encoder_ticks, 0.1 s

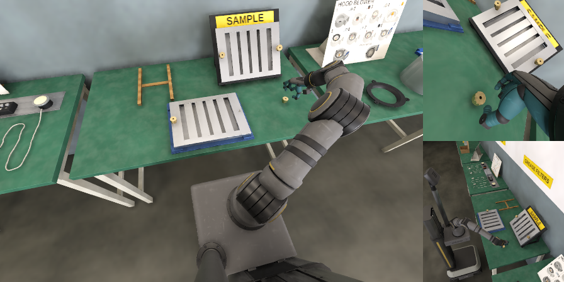R joints 61 48 20 67 24 52 -76, 493 -348 44, 0 0 -100, 97 25 0, 25, tips 13 13 90, 14 65 91, 6 37 62. Torso joints 467. Base. Camera 5 143 602, 49 -11 -87, -22 -98 0
2741,2590,2272,2814,2318,2637,1180,25,13,13,90,14,65,91,6,37,62,467,0,0,2048

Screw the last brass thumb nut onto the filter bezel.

2745,2585,2276,2838,2322,2619,1171,25,13,13,90,14,65,91,6,37,62,467,0,0,2048
